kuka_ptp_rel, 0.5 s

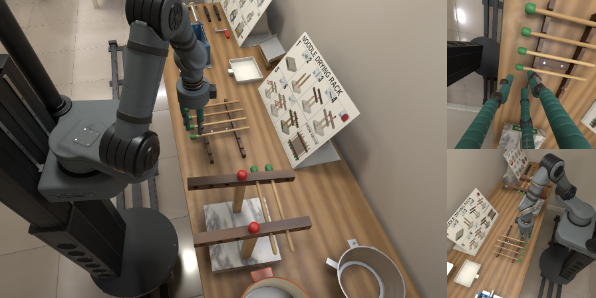R joints 27 -90 31 123 -8 30 84, 341 203 94, 0 -1 -100, 46 89 -1, 39. Torso joints 801. Base. Camera 358 -462 900, 7 57 -82, 100 -8 3

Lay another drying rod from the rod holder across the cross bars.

PTP_REL {A1 2.49, A2 -4.13, A3 7.71, A4 -2.22, A5 1.75, A6 -6.33, A7 -1.23}
